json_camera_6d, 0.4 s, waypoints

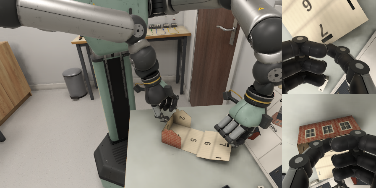R 88 81 601, 36 80 48, 53 -59 60, 0, tips 0 0 145, 23 11 108, 0 11 108, -23 11 108. L 281 146 514, -11 86 49, 95 -5 30, 0, tips 0 2 146, 23 -11 108, 0 -11 108, -23 -11 108. Base. Camera 470, -7 -84 -54
{"right": {"position": [0.088, 0.081, 0.601], "rotation": [-0.768, -0.041, 0.640, 0.533, -0.595, 0.602], "gripper": 0.000, "thumb": [0.000, 0.000, 0.145], "index": [0.023, 0.011, 0.108], "middle": [0.000, 0.011, 0.108], "ring": [-0.023, 0.011, 0.108]}, "left": {"position": [0.281, 0.146, 0.514], "rotation": [-0.282, -0.502, 0.818, 0.954, -0.053, 0.296], "gripper": 0.000, "thumb": [0.000, 0.002, 0.146], "index": [0.023, -0.011, 0.108], "middle": [0.000, -0.011, 0.108], "ring": [-0.023, -0.011, 0.108]}, "base": [0.000, 0.000, 0.000]}

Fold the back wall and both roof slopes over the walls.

{"right": {"position": [0.088, 0.087, 0.604], "rotation": [-0.769, -0.044, 0.638, 0.535, -0.591, 0.604], "gripper": 0.004, "thumb": [0.000, -0.010, 0.150], "index": [0.023, 0.011, 0.108], "middle": [0.000, 0.011, 0.108], "ring": [-0.023, 0.011, 0.108]}, "left": {"position": [0.259, 0.098, 0.500], "rotation": [-0.283, -0.505, 0.816, 0.917, 0.106, 0.384], "gripper": 0.000, "thumb": [0.000, -0.004, 0.144], "index": [0.023, -0.011, 0.108], "middle": [0.000, -0.012, 0.109], "ring": [-0.023, -0.011, 0.108]}, "base": [0.000, 0.000, 0.000]}
